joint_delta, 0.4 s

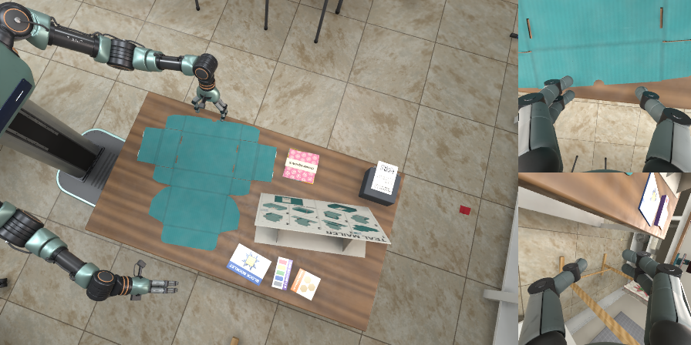R joints 41 11 50 34 -52 -40, 774 -287 55, 67 25 -69, 63 29 72, 50, tips 0 -34 145, 12 33 146, -12 33 146. L joints 37 24 62 37 -99 1, 601 365 52, 8 -30 -95, -99 -16 -3, 89, tips 0 54 146, 12 -53 147, -12 -53 147. Torso joints 710. Base. Camera 1028 -61 1327, -11 22 -97, 90 43 -1

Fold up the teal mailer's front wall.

R514496467517517514501t500500500i500500500m500500500 L512498457493523478501t500500500i500500500m500500500 B500500500
